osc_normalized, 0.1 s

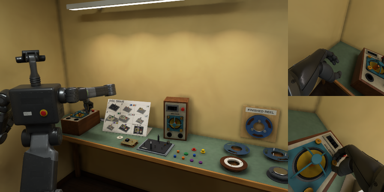R 510 -220 152, 0 0 -100, 99 -10 0, 16, tips 15 32 124, 24 63 126, 6 63 125, -10 40 66, -21 39 59. L 403 131 221, 25 -66 -71, -94 -35 0, 29, tips 15 -25 124, 24 -68 125, 6 -69 126, -10 -40 66, -21 -39 60. Base. Camera -1505 -610 836, 96 -7 -26, -8 -100 -2

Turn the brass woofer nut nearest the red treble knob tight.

[0.000, 0.000, 0.000, 0.000, 0.000, 0.000, 1.00, 0.001, 0.032, -0.016, -0.006, -0.021, -0.006, -0.001, -0.020, -0.009, 0.000, 0.000, 0.000, 0.000, 0.000, 0.000, 0.000, 0.000, 0.000, 0.000, 0.000, 0.000, 0.39, 0.000, 0.000, 0.000, 0.000, 0.000, 0.000, 0.000, 0.000, 0.000, 0.000, 0.000, 0.000, 0.000, 0.000, 0.000, 0.000, 0.000, 0.000]
